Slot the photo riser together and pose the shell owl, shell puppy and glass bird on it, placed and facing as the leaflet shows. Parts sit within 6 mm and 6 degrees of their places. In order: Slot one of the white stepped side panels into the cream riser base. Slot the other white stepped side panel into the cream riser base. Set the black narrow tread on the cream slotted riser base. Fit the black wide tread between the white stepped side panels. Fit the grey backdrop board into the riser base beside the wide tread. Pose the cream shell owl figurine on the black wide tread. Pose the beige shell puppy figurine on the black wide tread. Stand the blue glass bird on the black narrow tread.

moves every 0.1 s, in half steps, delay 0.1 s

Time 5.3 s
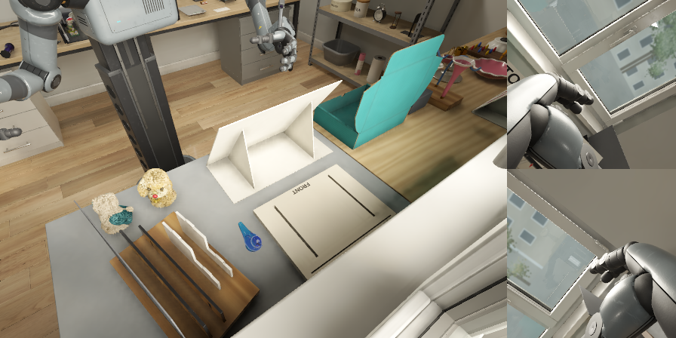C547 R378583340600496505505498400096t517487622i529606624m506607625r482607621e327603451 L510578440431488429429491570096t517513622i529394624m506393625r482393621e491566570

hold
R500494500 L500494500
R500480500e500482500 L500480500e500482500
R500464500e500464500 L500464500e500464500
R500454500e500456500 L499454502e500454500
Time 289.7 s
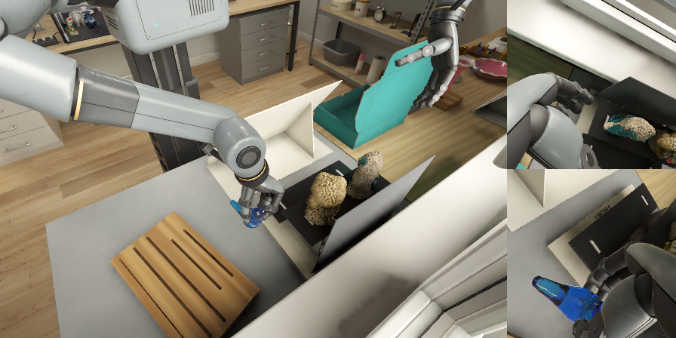C547 R500627334483591463567538563030t517524623i526571624m506569624r486542557e418528322 L592577390426556462433433531096t517513622i529394623m506393625r482393621e562530491

R515470546503464497500
R519476547503466499500
R524480545501466498500
R528486545501466498500e541492507
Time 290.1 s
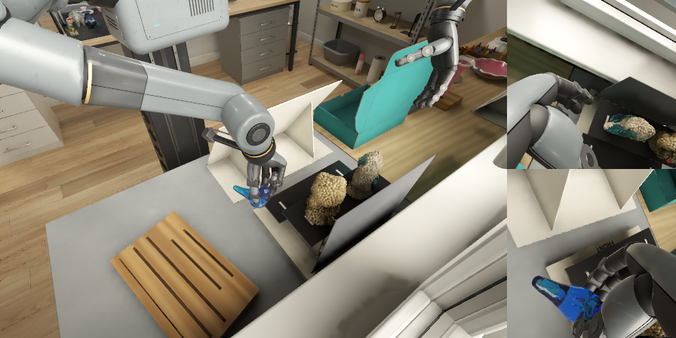C547 R505620346496592462546536581030t517524623i526571624m506569624r486542557e423525323 L592577390426556462433433531096t517513622i529394623m506393625r482393621e562530491

R534492543500464500500
R538496543500464500500
R544500543498466499500
R547506542498466499500
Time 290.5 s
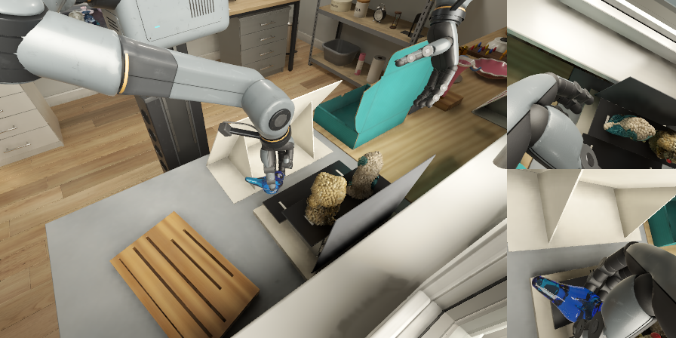C547 R514620355507592461523536590030t517524623i526571624m506569624r486542557e434526325 L592577390426556462433433531096t517513622i529394623m506393625r482393621e562530491

R551510542497466501500
R554514541497466501500
R559518541497464501500
R559520539497464501500e570522546
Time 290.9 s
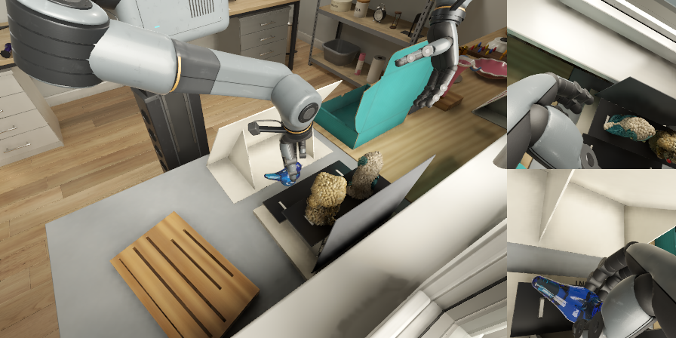C547 R527623364516591463498538593030t517524623i526571624m506569624r486542557e448531332 L592577390426556462433433531096t517513622i529394623m506393625r482393621e562530491

R556522537497468503500
R553520534495470502500
R547520532497472501500
R541520527498476499500
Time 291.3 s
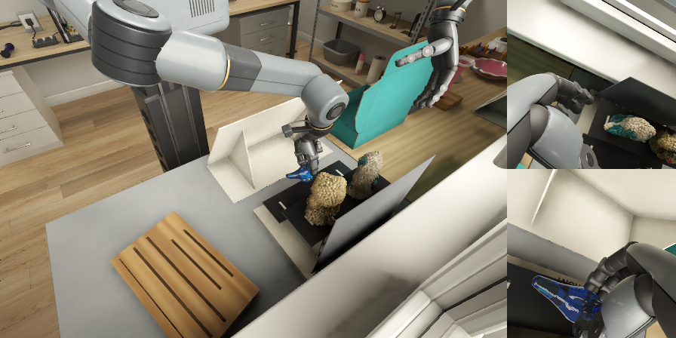C547 R538627371522591465477540589030t517524623i526571624m506569624r486542557e459535340 L592577390426556462433433531096t517513622i529394623m506393625r482393621e562530491

R533522523498480499500
R525522518497484501500
R513524510
R505524504500498500500
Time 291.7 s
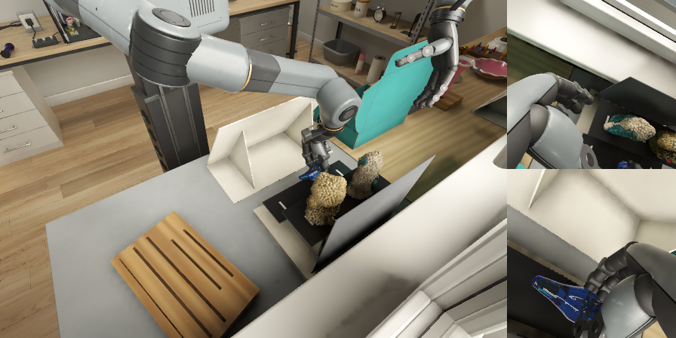C547 R545633375526591468465540585030t517524623i526571624m506569624r486542557e467542352 L592577390426556462433433531096t517513622i529394623m506393625r482393621e562530491

R500514500
hold
R498500499
hold
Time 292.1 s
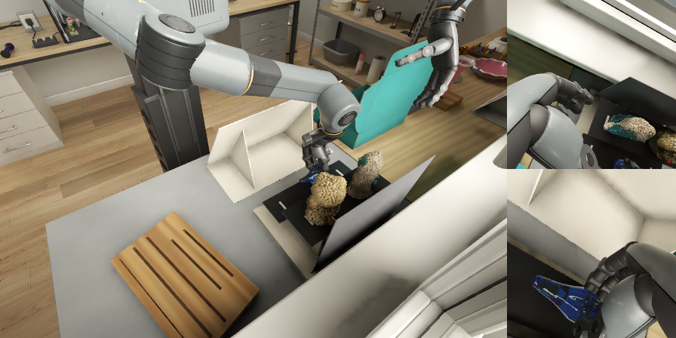C547 R545635375526591468465540585030t517524623i526571624m506569624r486542557e467544352 L592577390426556462433433531096t517513622i529394623m506393625r482393621e562530491

Le501490498
R499504497499498497500
R497510492
R498512490
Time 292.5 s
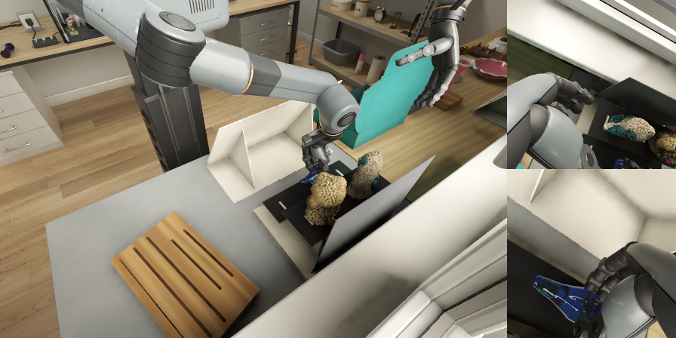C547 R545637374527591468465541584030t517524623i526571624m506569624r486542557e467544353 L592577390426556462433433531096t517513622i529394623m506393625r482393621e562529490

R504510491500498500500
R504510495
R503508499
R500504500
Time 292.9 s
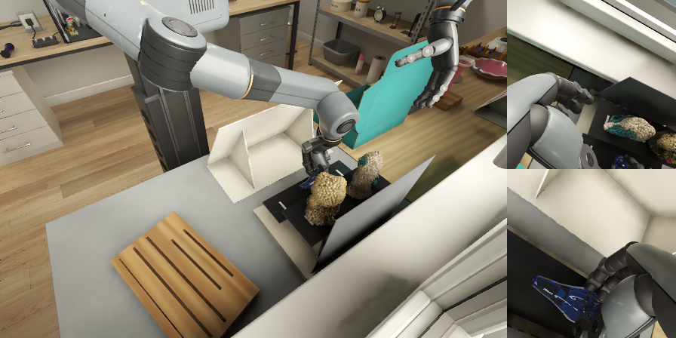C547 R545639373528591468464541584030t517524623i526571624m506569624r486542557e467545354 L592577390426556462433433531096t517513622i529394623m506393625r482393621e562529491

R500502500
R500502500
R500502500
hold
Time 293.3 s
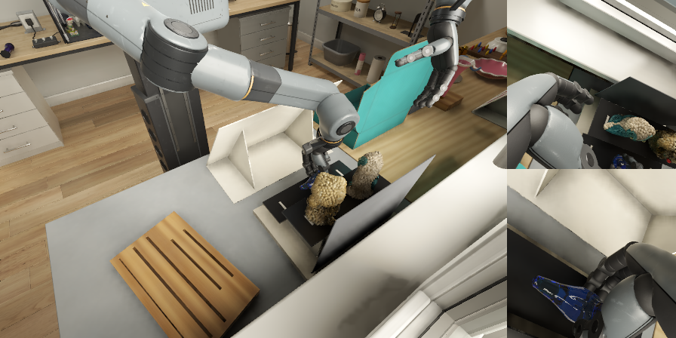C547 R546640373528591468464541584030t517524623i526571624m506569624r486542557e467546355 L592577390426556462433433531096t517513622i529394623m506393625r482393621e562529491

R498500499
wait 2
Rt500513497i500493499m500493498
Rt500504499i500498499m500498499
Rt500499500i500501500m500501500
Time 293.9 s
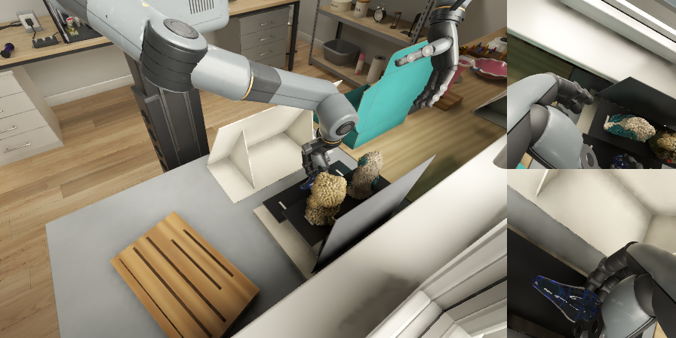C547 R545640373528591468464541584030t517523623i526571625m506569624r486542557e467546355 L592577390426556462433433531096t517513622i529394623m506393625r482393621e562529491

Rt500499500m500501500
Rt500498500i500502500m500502500
Rt500498500i500503500m500502500
Rt500495500i501506500m500506500r500499502
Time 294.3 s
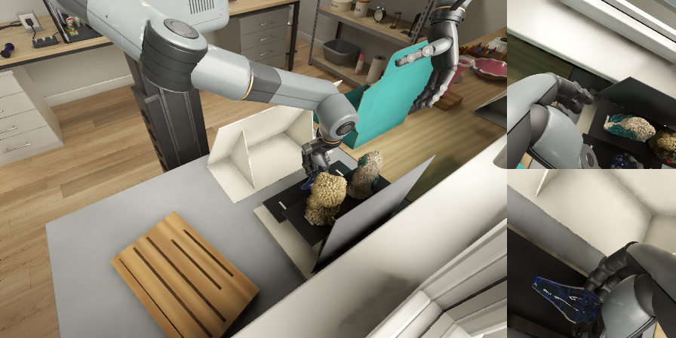C547 R545640373528591468464541584035t517521623i526573624m506571625r486542557e467546355 L592577390426556462433433531096t517513622i529394623m506393625r482393621e562529491

Rt500495500m500506500r500499505
Ri500503500r500499505
Rr500499506
R500500500r500499505
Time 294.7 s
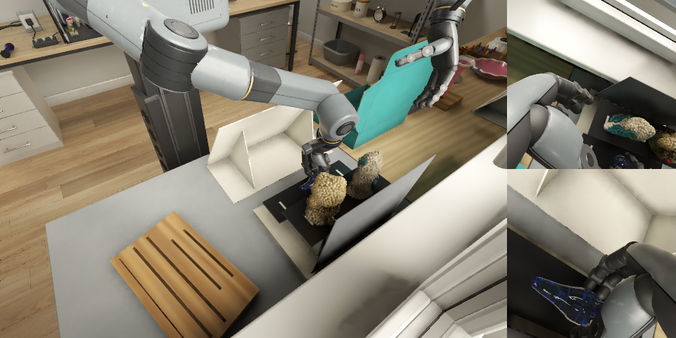C547 R545640373528591468464541584045t517516623i526578624m506578625r487541562e467546355 L592577390426556462433433531096t517513622i529394623m506393625r482393621e562529491

Rr500499504
hold
Rr500500501
Rr500500501
hold
R495490502
